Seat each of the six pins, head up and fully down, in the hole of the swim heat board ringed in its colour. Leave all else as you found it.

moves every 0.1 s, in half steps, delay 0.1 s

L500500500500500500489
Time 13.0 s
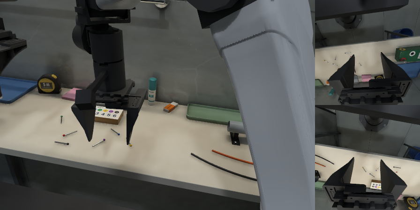C529 R476571337499600500402499517075 L411553352501600501402501518075

R525484496 L514516520500496500500
R563460491499502502500 L532540552501490498489
R589442483501502504500 L547560576501484498500
R597436479 L549564583501484498489
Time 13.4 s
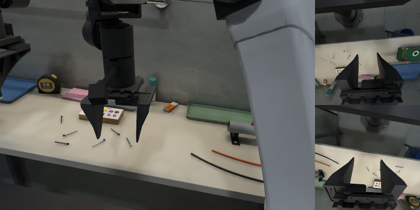C529 R484567336499600500402499518075 L414559358501600500401501513053

R595444479501500503500 L550560581501484498500
R599452478501502504500 L549558583501482498489
R605460478 L550560581501482498500
R607466479501502503500 L548564579499482497490
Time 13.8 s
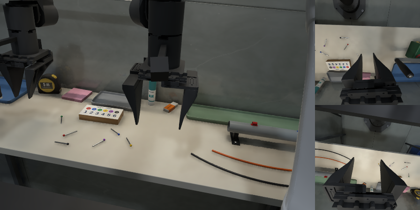C529 R503556333496600501402496520075 L423570374502600502400502502031

R609472480501500503500 L548566573499482497500
R610478478501502504500 L547564566499484497500
R605482478501502504500 L540554555499484497500
R595482477501502503500 L531544543498484499500
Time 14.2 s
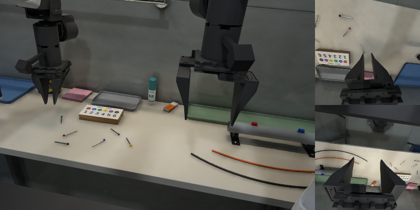C529 R525551330495600502402495521075 L431582388503600502401503490021

R579482481504500501500 L521534531498486499500
R555482490504500501500 L515524518498490499500
R531488496503502503500 L509514510
R511492498
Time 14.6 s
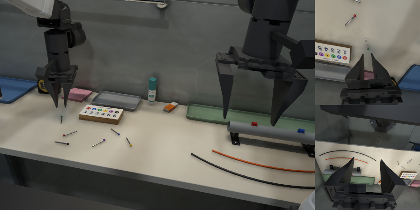C529 R540549328495600504402494521075 L434587394503600503402503482021

hold
R500492500
hold
L501510498498492499500
L497518497501484498500
L494528492499482496500
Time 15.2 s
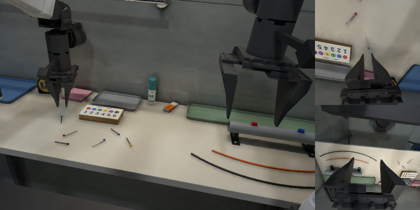C529 R541549328495600504403494522075 L434587395503600503402504480021

L491532488497482497500
L494528494499486497500
L496528499500492500500
L499528497497498501500
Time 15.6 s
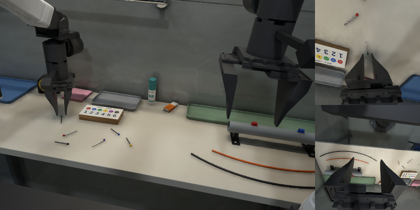C529 R541549328495600504403494522075 L434594393504600502405504470021

L499524496
L498522495
hold
hold
L499514497497500501479
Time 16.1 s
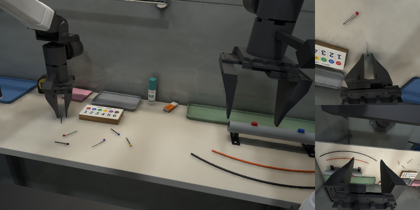C529 R541549328495600504403494522075 L434595393504600502405505470021

L500510500
L497510501499498502500
L497510501500498500500
hold
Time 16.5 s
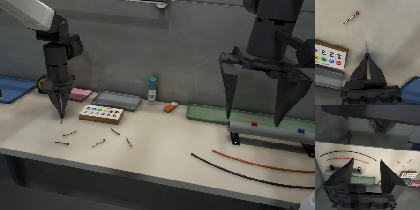C529 R541549328495600504403494522075 L434595393504600502405505470004

hold
hold
L498510499
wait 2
L513484507
L527458514504502499500
L537436526525514501500
L545426529546526502500
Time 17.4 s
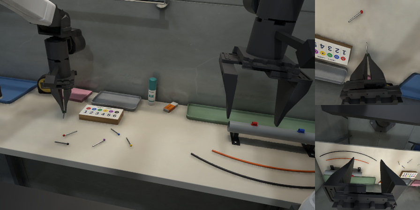C529 R541549328495600504403494522075 L437591395504600505404505471004

L556422533554532502500
L566434541552530502500
L573468545546526502500
L573494545539526503500
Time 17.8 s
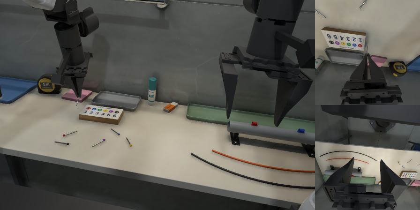C529 R541549328495600504403494522075 L448579402506593536401509493004

L567494543542526502500
L561490543544526501500
L544504531542524502500
L527514518537522503500
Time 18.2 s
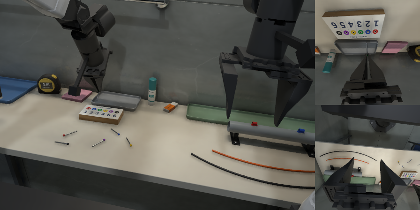C529 R541549328495600504403494522075 L461579411514580559401508512004

L516516508529516502500
L511506506522512499500
hold
hold
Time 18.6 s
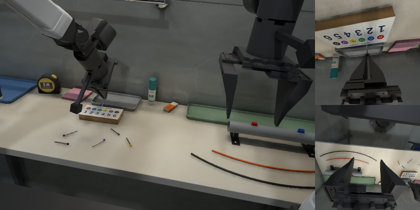C529 R541549328495600504403494522075 L463584412519570569403503523004

L504484501
hold
L502486501504500499509
L504492499
L506500496503500499509
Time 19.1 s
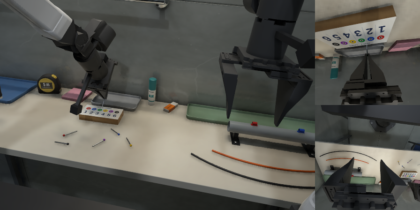C529 R541549328495600504403494522075 L464585412519570569403503523005

L506500494501500498500
L506500494501500498509
L506492489
L504482482503500499500
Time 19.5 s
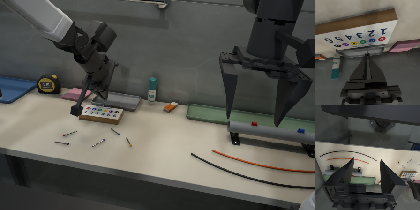C529 R541549328495600504403494522075 L464585411519570569403504523005

L500476477503498497500
L498476476506498496500
L495476479506500496509
L496478482
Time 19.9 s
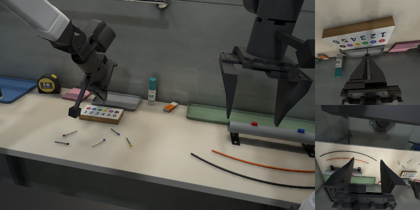C529 R541549328495600504403494522075 L464584407519569570403504523005

L497480484505500498500
L500482487
L500486494503500497500
hold
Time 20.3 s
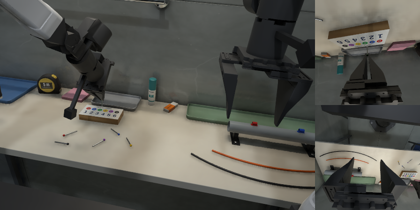C529 R541548328495600504403494522075 L463582404520568571403504523005

hold
L504470508501510496490
L501456515502518494500
L499458502498524495500
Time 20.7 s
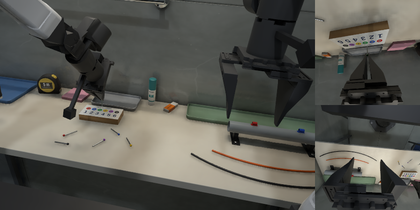C529 R541548328495600504403494522075 L463581404521568570403504525005

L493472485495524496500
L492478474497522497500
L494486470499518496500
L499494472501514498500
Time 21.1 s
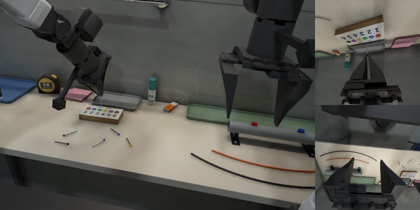C529 R541548328495600504403494522075 L462577402534569564409508540004

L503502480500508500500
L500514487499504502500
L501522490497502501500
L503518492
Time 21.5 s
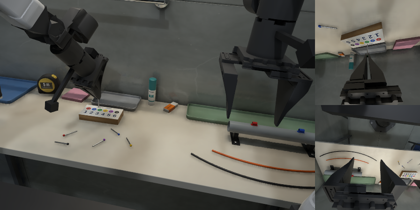C529 R541548328495600504403494522075 L462578398537570561411508545004

hold
hold
hold
L500518494
L502520494496500499500
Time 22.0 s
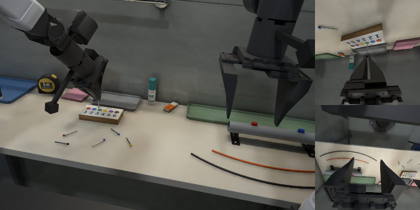C529 R541548328495600504403494522075 L462579398538570561411509545004

L502520494
L502518494497500501500
L500516494
L497516497
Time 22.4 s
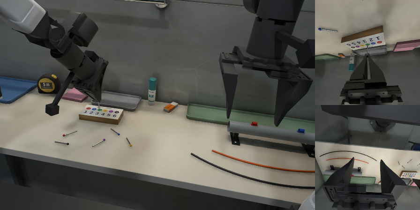C529 R541548328495600504403494522075 L462580398538570560411509545004

L499518497
L499520496
L495522496
L496526494
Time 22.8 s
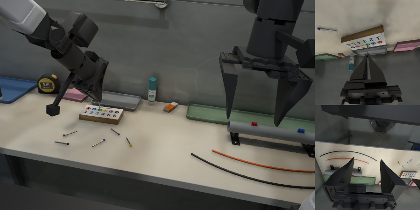C529 R541548328495600504403494522075 L462580398538570561411509545004

L496530492
L497532490
L493534489
hold
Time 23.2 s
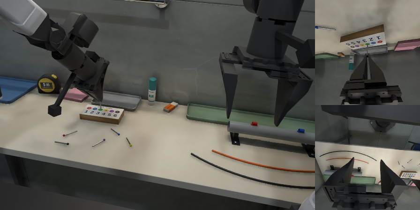C529 R541548328495600504403494522075 L463580399539568562411509545004

hold
L490516486497502503500
L491500490499502502500
L493494491502502501500
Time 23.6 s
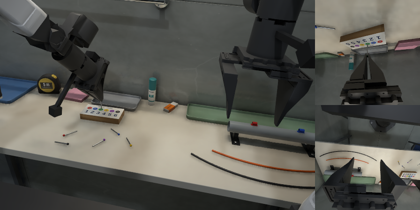C529 R541548328495600504403494522075 L463580400539567563411509545004

hold
L495508490497500501500
L496518492497500503500
L494520494
L496522494
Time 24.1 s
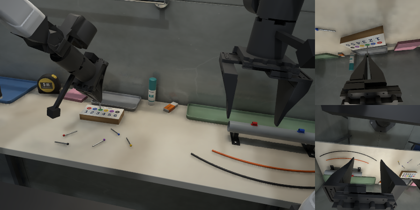C529 R541548328495600504403494522075 L463581399539567563411509545004

L496524494
L495524496
L497522497
L497522497497500501500
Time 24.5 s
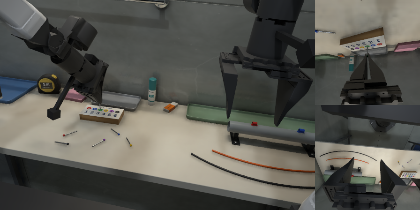C529 R541548328495600504403494522075 L462582399539568563411509545004

hold
hold
hold
L498518495497500501508
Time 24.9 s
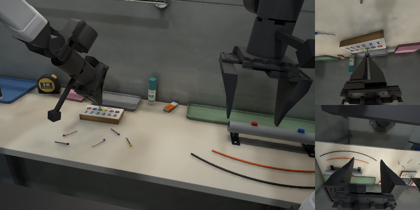C529 R541548328495600504403494522075 L462583399539568562411509545004

L498520493497500501510
L497514497497500501508
L498504499500500500500
hold
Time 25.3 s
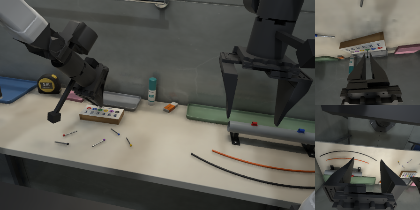C529 R541548328495600504403494522075 L462584399538568562411509545013

hold
hold
L500504500
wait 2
L508474503497480497500
L513446505493460495503
L515428499489450494500
L519426490489448494500
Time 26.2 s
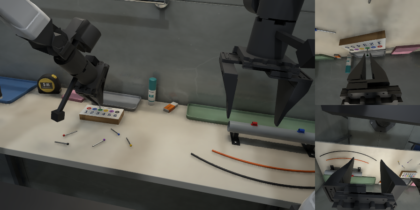C529 R541548328495600504403494522075 L463582398530570564406511533016

L529448472489446496500
L540476455486446497504
L553500436484448498500
L555518428483448500500
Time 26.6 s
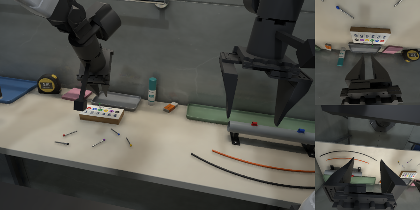C529 R541548328495600504403494522075 L468573392508577564401514496020

L548534430482448502500
L537542439484448503500
L528548453484448503500
L520552469485446501500
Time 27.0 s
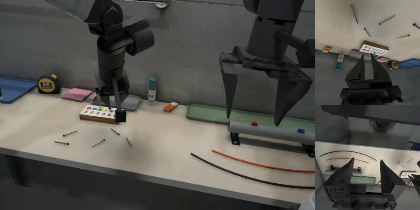C529 R541548328495600505403494522075 L477578379488584553409513460020

L516552478485450501500
L510548483487456502500
L507540487489464502500
L503530491493474502500
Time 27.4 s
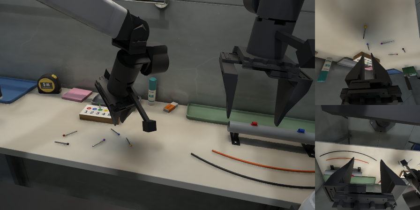C529 R541548328495600505403494522075 L480587374473588538428507431020

L502518494496486501500
L501512496
hold
hold
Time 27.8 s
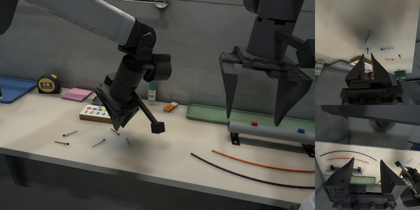C529 R541548328495600505403494522075 L481590373468589532437505423020

L497514503499508502500
L492522504499516502500
L489534496498516506500
L487536493495508507500
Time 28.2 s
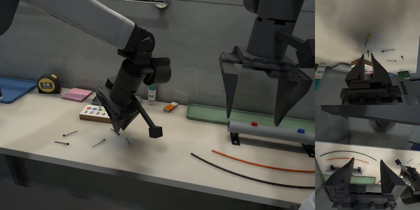C529 R541548328495600505403494522075 L480593374470589534432504427020

L494526500
L496526499
L496528499
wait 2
L496520499499500504480
L498514495
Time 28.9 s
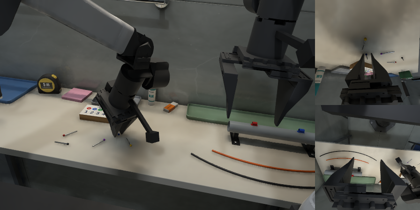C529 R541548328495600505403494522075 L480595373469589533430503428019

hold
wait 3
L482490502
L469466508497506501500
L466454513485532495500
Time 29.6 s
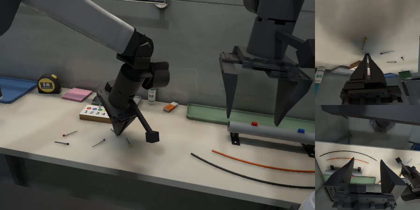C529 R541548328495600505403494522075 L479594373469589533431502428004

L467450520472558484500
L465454526469568480500
L458462521472564484500
L453480513472558488500
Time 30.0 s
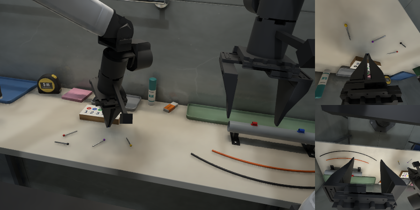C529 R541548328495600505403494522075 L472588376484595526411497454004

L450494510470558489500
L450498508469558491500
L450500508469560491500
L457508512467550492500
